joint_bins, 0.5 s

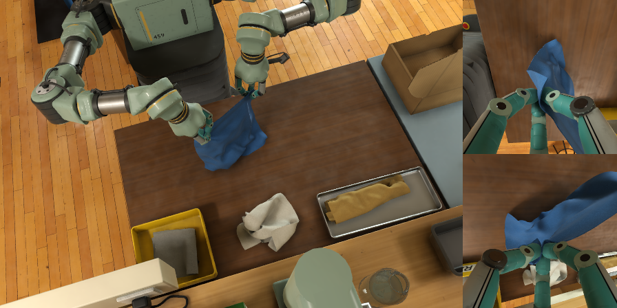R joints 104 19 -84 88 144 -103 41, 491 12 1029, -6 30 -95, 47 85 24, 2, tips 0 -6 145, 7 7 146, -6 8 146. L joints 110 45 -86 122 147 -113 -34, 401 171 1016, 5 -9 -99, 86 51 0, 0, tips 0 9 148, 6 -6 149, -5 -4 148. Torso joints 280. Base. Camera 1003 17 1953, -42 5 -91, 27 96 -7

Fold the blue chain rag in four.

123 141 123 158 116 143 148 0 128 128 128 128 128 128 128 128 128 120 125 127 151 112 142 145 64 128 128 128 128 128 128 128 128 128 128 128 128 128
